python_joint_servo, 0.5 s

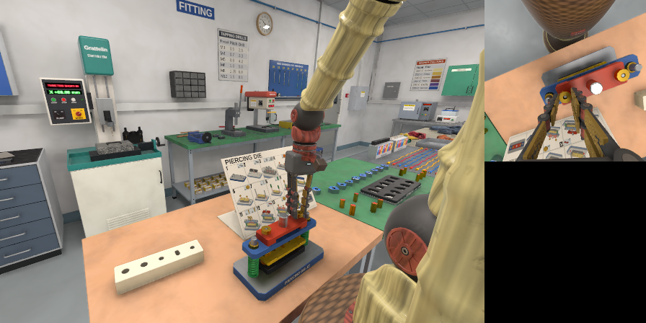R joints 16 -15 36 117 0 41 -5, 386 -101 167, 0 0 -100, 20 98 0, 26. Torso joints 238. Base. Camera -44 337 496, 83 -47 -29, -49 -87 1
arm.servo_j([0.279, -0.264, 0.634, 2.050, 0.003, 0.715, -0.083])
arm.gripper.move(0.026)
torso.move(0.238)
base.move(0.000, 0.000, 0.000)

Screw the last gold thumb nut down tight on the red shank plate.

arm.servo_j([0.271, -0.263, 0.635, 2.053, -0.016, 0.716, 1.061])
arm.gripper.move(0.000)
